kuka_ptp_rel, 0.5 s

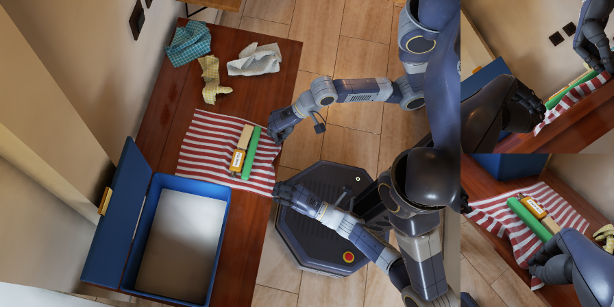R joints -1 -15 -22 114 2 -62 4, 345 -26 21, -6 16 -98, 94 34 0, 0, tips 14 42 125, 22 52 126, 2 48 125, -12 47 121, -27 49 110. L joints -53 -46 2 94 48 54 -32, 315 137 29, 79 -21 -58, -56 15 -81, 0, tips 14 -43 123, 22 -52 126, 4 -51 125, -13 -51 122, -28 -53 109. Torso joints 618. Base. Camera 402 538 1233, 7 -37 -93, -97 -23 2

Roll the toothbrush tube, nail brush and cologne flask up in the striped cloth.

L: PTP_REL {A1 0.77, A2 -1.49, A3 -0.67, A4 1.28, A5 0.76, A6 -1.48, A7 -0.66}
L: GRIP(59.2)
L: SET_thumb({thumb_x -0.9, thumb_y 37.8, thumb_z 1.8})
L: SET_index({index_x 0.1, index_y -36.2, index_z 2.0})
L: SET_middle({middle_x -0.3, middle_y -34.5, middle_z 1.3})
L: SET_ring({ring_x 0.0, ring_y -31.9, ring_z 0.6})
L: SET_little({little_x -1.0, little_y -28.5, little_z 1.2})
